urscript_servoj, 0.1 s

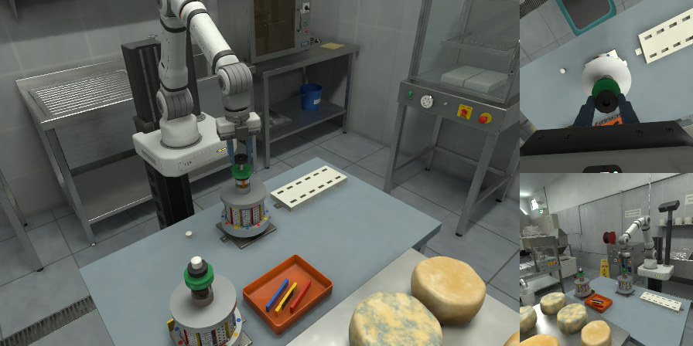R joints 7 17 103 0 60 -166, 548 -62 261, 0 0 -100, 37 93 0, 38. Torso joints 540. Base. Camera 1273 -574 777, -66 52 -54, 64 77 -4
servoj([0.1291, 0.3029, 1.8029, 0.0047, 1.0412, -2.8888])
rq_move(167)
set_torso([0.540])
set_base([0.000, 0.000, 0.0000])

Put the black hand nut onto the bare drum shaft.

servoj([0.1289, 0.3084, 1.8102, 0.0044, 1.0287, -2.8884])
rq_move(255)
